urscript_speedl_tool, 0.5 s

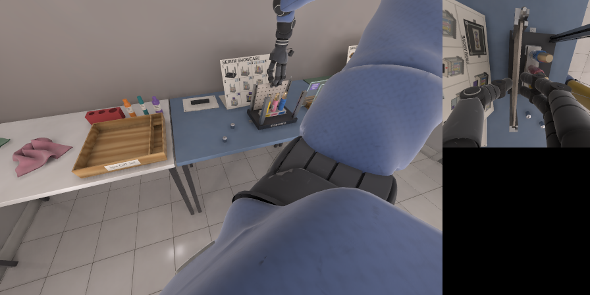R 299 396 847, 2 100 -7, 28 -7 -96, 13, tips 0 -18 176, 15 17 178, -15 17 178. Base. Head -47 48. Camera 593, 0 75 66, 100 0 0

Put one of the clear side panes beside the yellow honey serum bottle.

speedl(in_tool([0.045, 0.024, -0.120, 0.00, 0.00, 0.00]), a=5)
rq_move(234)
set_thumb([0.000, 0.000, 0.000])
set_index([0.000, 0.000, 0.000])
set_middle([0.000, 0.000, 0.000])
set_base([0.000, 0.000, 0.000])
set_head([0.00, 0.00])
